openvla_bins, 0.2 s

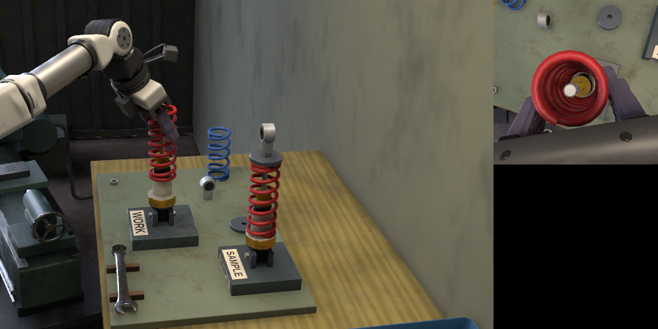R -161 -67 1423, 34 66 67, 64 35 -68, 55. Base. Camera 798, 5 -90 -43

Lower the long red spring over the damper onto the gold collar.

127 132 130 128 128 128 106 128 128 128
